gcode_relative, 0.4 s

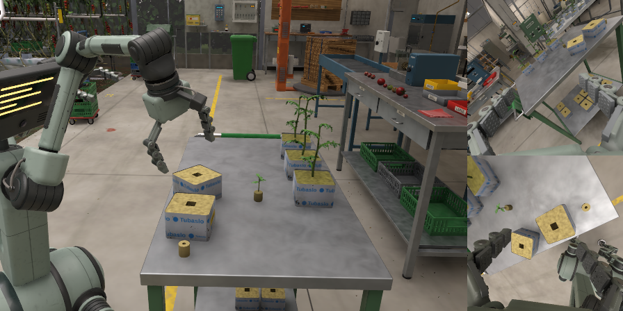R 299 -525 1094, 34 3 -94, -94 6 -34, 116. L 428 81 1128, 41 -88 -25, -88 -30 -38, 116. Camera -174 -1134 1390, 66 66 -36, 71 -70 2

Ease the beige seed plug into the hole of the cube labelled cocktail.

T1 G91 G1 X-17.5 Y-18.3 Z-20.6 A-13.5 B-2.8 C17.9 S116.0
